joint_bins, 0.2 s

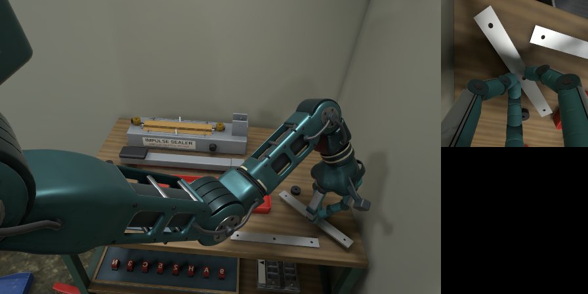R joints 52 42 75 -33 -96 -134, 356 -452 32, -4 6 -100, 33 94 4, 8, tips 0 -5 153, 21 12 153, -7 4 153. Torso joints 589. Base. Camera -88 -204 574, 78 -3 -63, 0 -100 4

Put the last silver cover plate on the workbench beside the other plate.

128 125 123 128 134 131 9 128 128 128 128 128 128 128 128 128 128 128 128 128
